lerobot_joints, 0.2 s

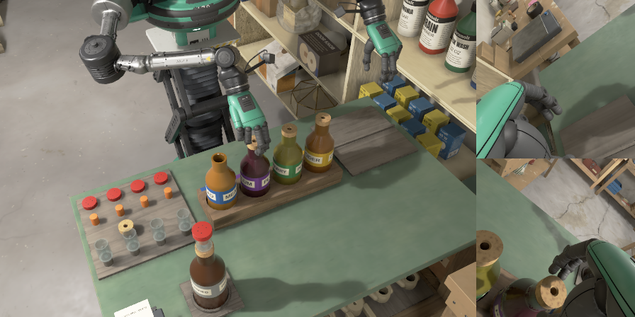R joints 81 30 -75 90 50 -78 57, 583 -61 218, -1 0 -100, 100 3 -1, 49, tips 15 15 125, 24 79 125, 7 79 125, -10 41 63, -22 39 57. L joints 96 76 -88 107 -110 65 -140, 521 342 257, 0 -1 -100, -100 -7 0, 53, tips 15 -13 124, 24 -80 126, 7 -81 125, -10 -40 66, -22 -40 59. Torso joints 341. Base. Camera 1367 -437 1043, -65 27 -71, 41 91 -3
{"right_j1.pos": 81.0, "right_j2.pos": 29.9, "right_j3.pos": -75.4, "right_j4.pos": 90.2, "right_j5.pos": 49.7, "right_j6.pos": -78.2, "right_j7.pos": 57.5, "right_grip.pos": 51, "right_thumb_x.pos": 14.8, "right_thumb_y.pos": 14.8, "right_thumb_z.pos": 124.5, "right_index_x.pos": 24.0, "right_index_y.pos": 78.6, "right_index_z.pos": 125.4, "right_middle_x.pos": 6.6, "right_middle_y.pos": 78.6, "right_middle_z.pos": 125.1, "right_ring_x.pos": -10.3, "right_ring_y.pos": 40.7, "right_ring_z.pos": 63.3, "right_little_x.pos": -21.5, "right_little_y.pos": 39.3, "right_little_z.pos": 56.9, "left_j1.pos": 96.2, "left_j2.pos": 75.8, "left_j3.pos": -88.2, "left_j4.pos": 107.2, "left_j5.pos": -109.7, "left_j6.pos": 65.0, "left_j7.pos": -140.3, "left_grip.pos": 55, "left_thumb_x.pos": 15.3, "left_thumb_y.pos": -12.7, "left_thumb_z.pos": 124.5, "left_index_x.pos": 23.6, "left_index_y.pos": -80.4, "left_index_z.pos": 125.6, "left_middle_x.pos": 6.6, "left_middle_y.pos": -80.6, "left_middle_z.pos": 125.4, "left_ring_x.pos": -9.7, "left_ring_y.pos": -40.2, "left_ring_z.pos": 66.1, "left_little_x.pos": -21.8, "left_little_y.pos": -39.6, "left_little_z.pos": 59.2, "t1.pos": 340.8, "forward.pos": 0.0, "left.pos": 0.0, "turn_left.pos": 0.0}

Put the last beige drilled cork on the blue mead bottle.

{"right_j1.pos": 81.0, "right_j2.pos": 29.9, "right_j3.pos": -75.4, "right_j4.pos": 90.2, "right_j5.pos": 49.7, "right_j6.pos": -78.3, "right_j7.pos": 57.5, "right_grip.pos": 51, "right_thumb_x.pos": 14.9, "right_thumb_y.pos": 14.2, "right_thumb_z.pos": 124.5, "right_index_x.pos": 23.9, "right_index_y.pos": 78.7, "right_index_z.pos": 125.3, "right_middle_x.pos": 6.5, "right_middle_y.pos": 78.6, "right_middle_z.pos": 125.0, "right_ring_x.pos": -10.2, "right_ring_y.pos": 39.7, "right_ring_z.pos": 66.0, "right_little_x.pos": -21.4, "right_little_y.pos": 39.1, "right_little_z.pos": 58.6, "left_j1.pos": 96.2, "left_j2.pos": 75.8, "left_j3.pos": -88.2, "left_j4.pos": 107.3, "left_j5.pos": -109.7, "left_j6.pos": 65.0, "left_j7.pos": -140.3, "left_grip.pos": 55, "left_thumb_x.pos": 15.2, "left_thumb_y.pos": -12.8, "left_thumb_z.pos": 124.5, "left_index_x.pos": 23.5, "left_index_y.pos": -80.7, "left_index_z.pos": 125.6, "left_middle_x.pos": 6.7, "left_middle_y.pos": -80.8, "left_middle_z.pos": 125.5, "left_ring_x.pos": -9.8, "left_ring_y.pos": -39.9, "left_ring_z.pos": 65.6, "left_little_x.pos": -21.7, "left_little_y.pos": -39.6, "left_little_z.pos": 59.2, "t1.pos": 340.8, "forward.pos": 0.0, "left.pos": 0.0, "turn_left.pos": 0.0}
